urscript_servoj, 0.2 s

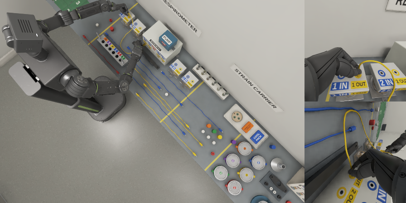R joints 31 19 -46 68 50 -33 -89, 607 -88 56, 72 -12 -68, -2 98 -19, 0, tips 18 30 105, 15 46 105, 5 37 55, -9 36 49, -18 34 44. L joints 39 25 -39 60 57 -32 37, 676 156 141, 18 -66 -73, -97 -25 -1, 0, tips 13 -29 105, 14 -44 106, 6 -37 56, -8 -34 50, -18 -33 46. Torso joints 858. Base. Camera 221 -631 1428, 9 10 -99, 74 -67 0
servoj([0.5362, 0.3368, -0.8000, 1.1864, 0.8696, -0.5759, -1.5614]) # right
rq_move(255) # right
set_thumb([0.018, 0.030, 0.105]) # right
set_index([0.015, 0.046, 0.105]) # right
set_middle([0.005, 0.037, 0.055]) # right
set_ring([-0.009, 0.036, 0.049]) # right
set_little([-0.018, 0.034, 0.044]) # right
servoj([0.6841, 0.4284, -0.6769, 1.0533, 0.9963, -0.5500, 0.6385]) # left
rq_move(255) # left
set_thumb([0.013, -0.029, 0.105]) # left
set_index([0.014, -0.044, 0.106]) # left
set_middle([0.006, -0.037, 0.056]) # left
set_ring([-0.008, -0.034, 0.050]) # left
set_little([-0.018, -0.033, 0.046]) # left
set_torso([0.858])
set_base([0.000, 0.000, 0.0000])

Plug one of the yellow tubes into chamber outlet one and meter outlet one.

servoj([0.5251, 0.3355, -0.7971, 1.1943, 0.8488, -0.5653, -1.5513]) # right
rq_move(254) # right
set_thumb([0.014, 0.038, 0.101]) # right
set_index([0.015, 0.038, 0.102]) # right
set_middle([0.005, 0.037, 0.054]) # right
servoj([0.6813, 0.4297, -0.6762, 1.0621, 0.9870, -0.5539, 0.6491]) # left
set_thumb([0.013, -0.039, 0.103]) # left
set_index([0.015, -0.037, 0.103]) # left
set_middle([0.006, -0.037, 0.057]) # left
set_ring([-0.008, -0.034, 0.051]) # left
set_little([-0.017, -0.033, 0.046]) # left
